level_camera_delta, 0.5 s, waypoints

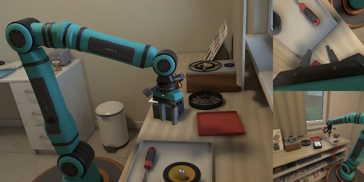R 55 525 910, -4 100 -7, -67 3 74, 48. Camera 641, -5 39 92, 99 13 0

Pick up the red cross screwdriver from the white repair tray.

R412491418479437516500
